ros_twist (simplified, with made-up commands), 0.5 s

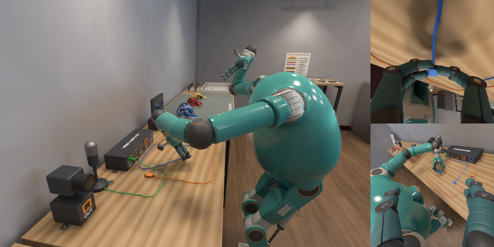R 231 -211 399, 40 77 -49, 71 -60 -37, 126, tips 0 -75 146, 12 74 147, -12 74 147. L 440 145 37, -43 -18 -88, 55 -83 -10, 11, tips 0 17 131, 12 -8 131, -12 -14 132. Base. Camera 269 982 518, 19 -92 -34, -98 -20 0

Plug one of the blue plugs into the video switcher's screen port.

right_twist: {linear: {x: 0.000, y: 0.000, z: 0.000}, angular: {x: 0.00, y: 0.00, z: 0.00}}
right_gripper: {position: 0.126}
right_thumb: {thumb_x: 0.000, thumb_y: 0.000, thumb_z: 0.000}
right_index: {index_x: 0.000, index_y: 0.000, index_z: 0.000}
right_middle: {middle_x: 0.000, middle_y: 0.000, middle_z: 0.000}
left_twist: {linear: {x: 0.031, y: -0.096, z: 0.012}, angular: {x: 0.01, y: 0.00, z: 1.09}}
left_gripper: {position: 0.000}
left_thumb: {thumb_x: 0.000, thumb_y: 0.000, thumb_z: 0.000}
left_index: {index_x: 0.000, index_y: 0.000, index_z: 0.000}
left_middle: {middle_x: 0.000, middle_y: 0.000, middle_z: 0.000}
cmd_vel: {linear: {x: 0.000, y: 0.000}, angular: {z: 0.000}}
